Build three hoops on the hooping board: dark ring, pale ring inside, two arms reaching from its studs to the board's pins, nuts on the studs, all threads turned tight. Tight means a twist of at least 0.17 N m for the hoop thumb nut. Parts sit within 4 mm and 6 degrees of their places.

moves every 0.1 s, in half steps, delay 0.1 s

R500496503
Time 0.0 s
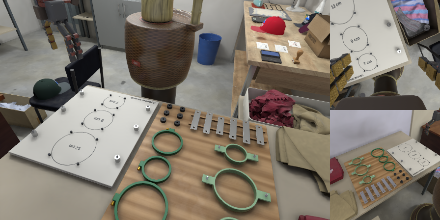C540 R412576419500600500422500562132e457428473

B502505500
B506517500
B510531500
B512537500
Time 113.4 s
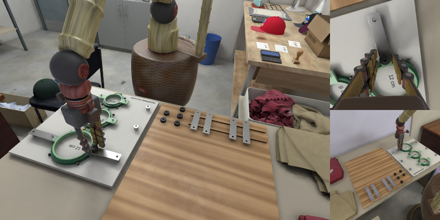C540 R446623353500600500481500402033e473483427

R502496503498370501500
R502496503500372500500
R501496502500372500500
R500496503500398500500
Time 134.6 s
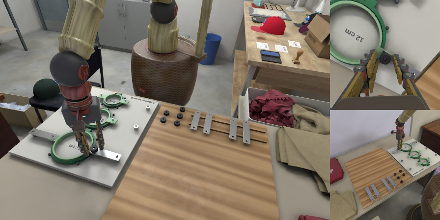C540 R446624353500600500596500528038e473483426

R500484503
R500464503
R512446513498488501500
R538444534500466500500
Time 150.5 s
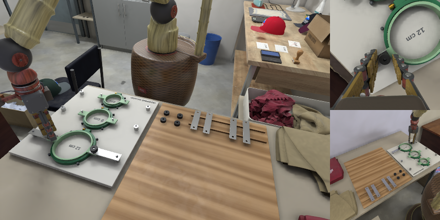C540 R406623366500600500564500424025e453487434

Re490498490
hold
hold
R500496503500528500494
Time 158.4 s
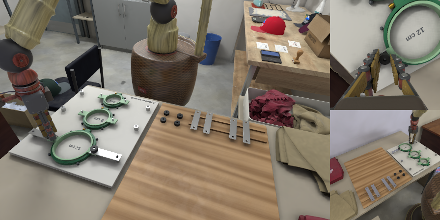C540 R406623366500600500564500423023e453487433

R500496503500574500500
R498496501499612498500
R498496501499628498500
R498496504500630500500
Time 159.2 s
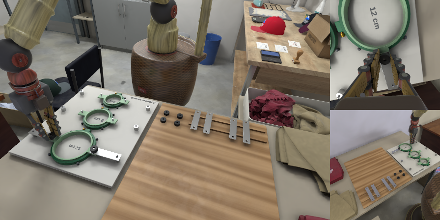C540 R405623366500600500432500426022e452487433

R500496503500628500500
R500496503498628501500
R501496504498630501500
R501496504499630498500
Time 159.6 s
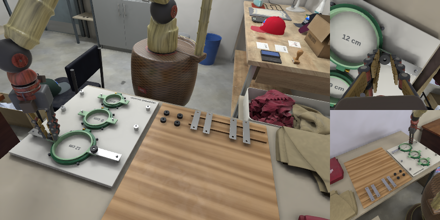C540 R405623366500600500402500517022e452487434

R501496504499630498500
R500496503499630498500
R500496503500630500500
R500496503500630500500
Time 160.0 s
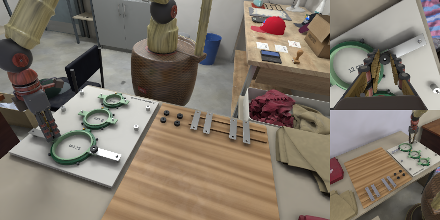C540 R405623366500600500452500588022e452487434

R502496503498630501500
R502496503498630501500
R502496503499628498500
R500496503499628498500
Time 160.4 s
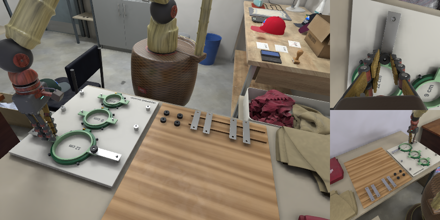C540 R406623367500600500539500592022e453487434

R500496503499630498500
R501496502498630501500
R501496502498630501500
R501496502500604500500
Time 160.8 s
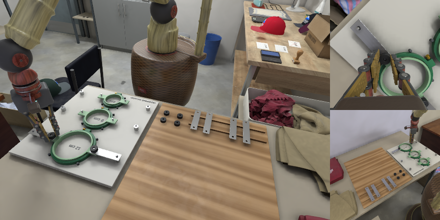C540 R406623366500600500596500528022e453487434

R500496503500556500500
hold
hold
hold
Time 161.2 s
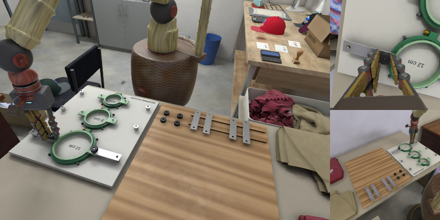C540 R406623366500600500600500503022e453487434

R500496503500500500510
hold
hold
Re493500490
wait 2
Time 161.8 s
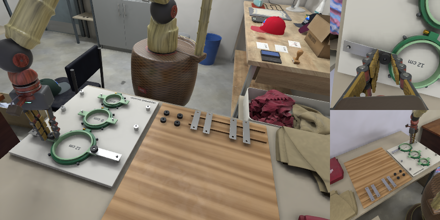C540 R406623366500600500600500503032e452486433

hold
hold
R500496503500474500500
R500496503500428500500
R500496503500390500500
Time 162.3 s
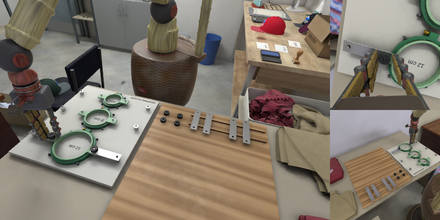C540 R406623366500600500597500524032e452487433

R501496504500374500500
R501496504500372500500
R500498503500374500500
R500498503500374500500
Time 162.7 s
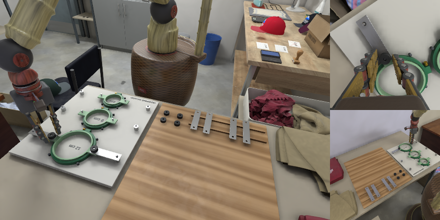C540 R406623367500600500554500584032e452486433

R500498503500374500500
R500496503500372500500
R500496503500372500500
R500496503500374500500
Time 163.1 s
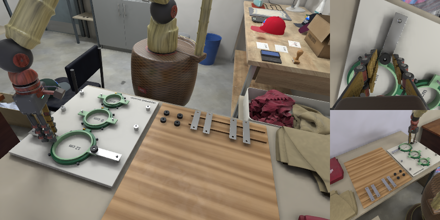C540 R406623366500600500459500591032e452486434

R500496503500374500500
R498496501501374502500
R498498501501374502500
R500498503500374500500
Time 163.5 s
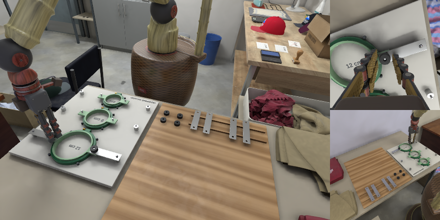C540 R405623366500600500407500538032e452487433

R500496503500372500500
R500494503500372500500
R501496502500374500500
R501498502500374500500
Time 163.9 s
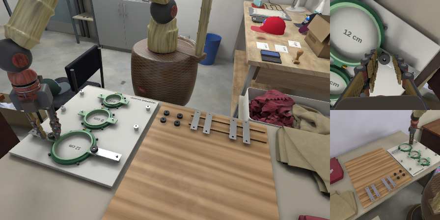C540 R405623366500600500412500453032e452487433

R501498502500374500500
R501496502498398501500
R500496503498446501500
R500496503500484500500
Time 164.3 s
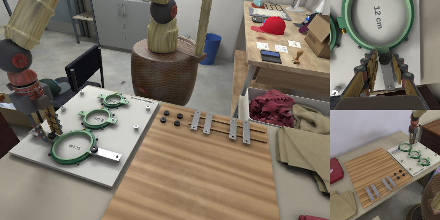C540 R406623366500600500469500405032e452487434

hold
hold
R500496503500500500482
hold
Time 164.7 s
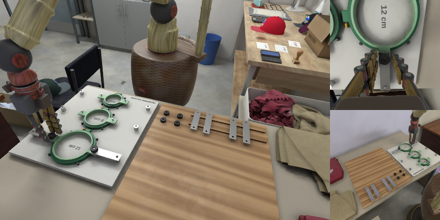C540 R406623366500600500471500404033e452487433

hold
hold
hold
hold
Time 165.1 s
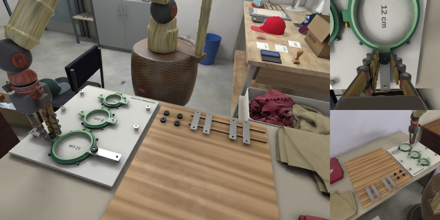C540 R406623366500600500472500404023e452487433

hold
hold
R500496503498508501500
R500496503498550501500
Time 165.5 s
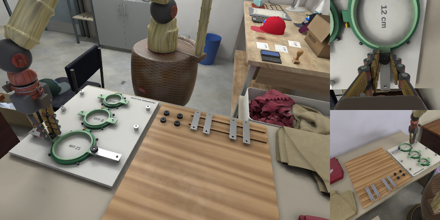C540 R406623366500600500467500405022e452487433

R500496503500594500490
R500496503499620498500
R500496503499626498500
R500496503498628501500
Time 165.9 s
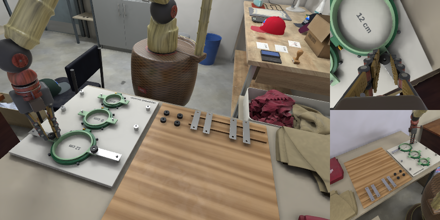C540 R405623366500600500409500459022e452487434

R500496503500628500500
R500496503500626500500
R500496503500626500500
R501496504500626500500
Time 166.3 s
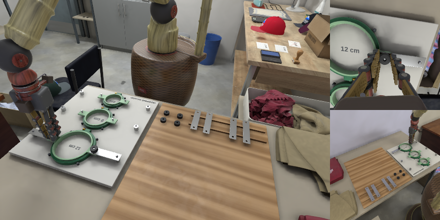C540 R405623366500600500406500534022e452487433

R501496504498628501500
R501496504498628501500
R500496503499626498500
R501496502499626498500
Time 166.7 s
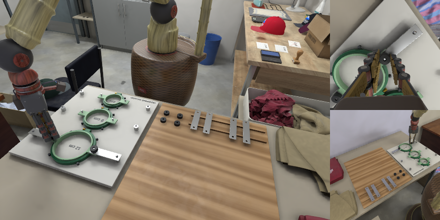C540 R406623367500600500466500594022e452487434

R501496502499628498500
R501496502500628500500
R501496502500628500500
R500496503498628501500
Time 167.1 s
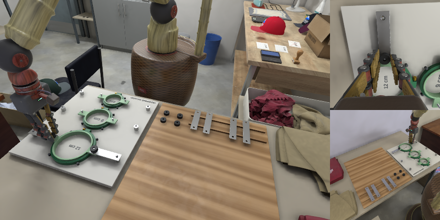C540 R406623366500600501550499587023e452487433

R500496503498628501500
R501496504497630500500
R502498503499622498500
R501498502500580500500
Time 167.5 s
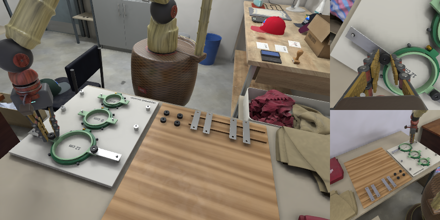C540 R406623366500600499598500518023e452487434

R500498503500534500500
hold
hold
R501496504500500500516
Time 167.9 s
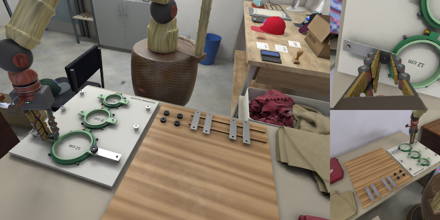C540 R406623366500600500600500504022e453487434

hold
Re490506487
hold
hold
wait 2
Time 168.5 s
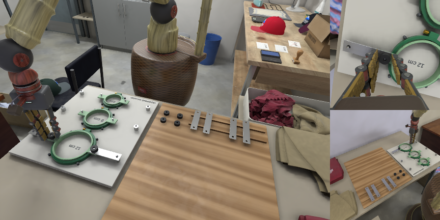C540 R406623366500600500600500504037e452486434

hold
R500494503
R500476503
R505456504500498500500
R534450509500480500500
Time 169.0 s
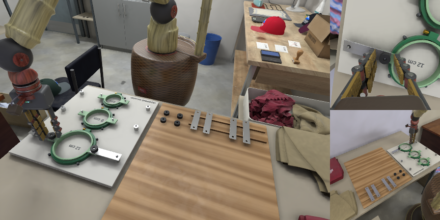C540 R406620366500600500600500504038e453484435

R571460519500458500500
R602476527500440500500
R617488530500430500500
R623496531502426499500
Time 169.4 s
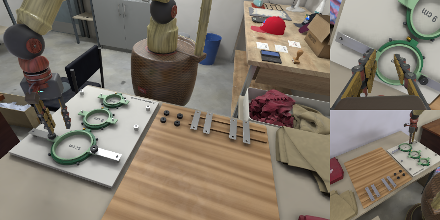C540 R424614371499600499592501540038e464475439

R623498531502424499500
R623498531502424499500
R624498533502424499500
R624498533502424499500
